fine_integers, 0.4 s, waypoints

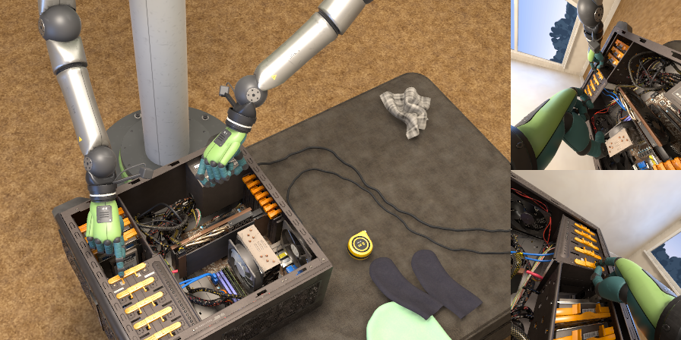R 673 -79 637, 20 2 -98, 98 9 20, 0, tips 33 78 95, 29 111 121, 5 40 64, -10 37 59, -22 38 55. L 562 177 773, 36 23 -90, -51 86 1, 32, tips 16 -14 108, 16 -79 109, 6 -43 74, -10 -40 66, -21 -39 59. Camera 1533 134 2211, -57 6 -82, 3 100 5
67271,-7888,63676,20211,22124,2194,0,3314,7810,9463,2879,11149,12097,515,4029,6388,-1028,3725,5895,-2226,3778,5478,56194,17681,77270,-7226,26148,1712,3189,1555,-1445,10827,1599,-7920,10902,569,-4348,7432,-994,-3989,6618,-2146,-3923,5925

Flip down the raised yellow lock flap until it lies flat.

66809,-7501,63026,20252,22145,2141,0,3314,7780,9446,2880,10936,12186,518,4030,6379,-1034,3728,5890,-2203,3788,5482,56222,17679,77250,-7227,26152,1714,3214,1543,-1487,10799,1560,-7866,10886,617,-4333,7387,-997,-3993,6634,-2121,-3924,5926
